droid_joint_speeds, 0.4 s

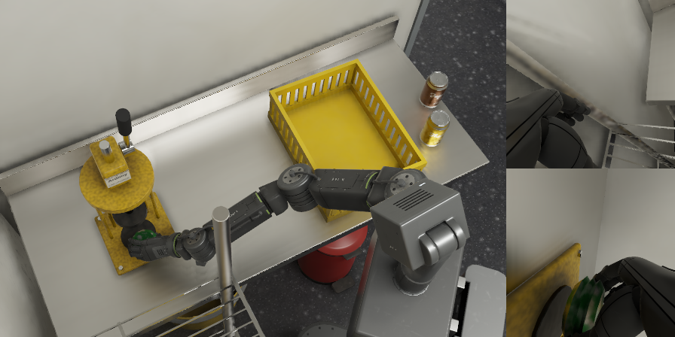R joints 52 13 -78 60 -8 -40 16, 687 -63 962, 64 -48 -60, 60 80 1, 58, tips 13 7 105, 17 77 106, 3 77 105, -11 73 102, -23 74 91. L joints 63 68 -53 94 67 -68 23, 575 395 1192, 0 0 -100, -100 0 0, 81, tips 13 10 103, 18 -89 104, 3 -90 105, -11 -90 102, -24 -88 86. Torso joints 897. Camera 234 460 2556, 14 -46 -88, -95 -31 1

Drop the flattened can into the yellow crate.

[-0.22, 0.68, 0.04, 1.13, -0.04, -0.29, 0.05, 0.47, -0.002, 0.002, -0.002, 0.000, 0.000, 0.000, 0.000, 0.000, 0.000, 0.000, 0.000, 0.000, 0.000, 0.000, 0.000, 0.01, -0.01, 0.00, 0.00, -0.01, -0.01, 0.01, 0.00, 0.000, 0.000, 0.000, 0.000, 0.000, 0.000, 0.000, 0.000, 0.000, 0.000, 0.000, 0.000, 0.000, 0.000, 0.000, -0.001]
